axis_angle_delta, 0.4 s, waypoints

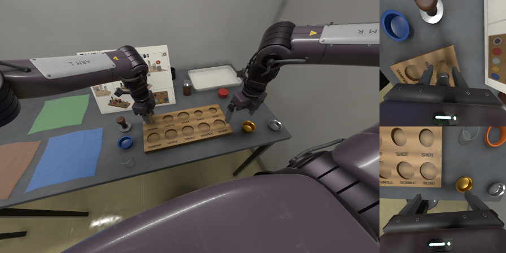R 373 -350 134, 0 0 -100, 0 -100 0, 110. L 559 13 72, 0 0 -100, 87 -50 0, 48. Base. Camera 124 -28 544, 54 -21 -81, -36 -93 0

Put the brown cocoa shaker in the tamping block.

right position: 0.0 0.0 0.0; rotation: -0.56 -0.83 -0.05 0.1
left position: 0.0 0.0 0.6; rotation: -0.29 -0.94 -0.18 0.1
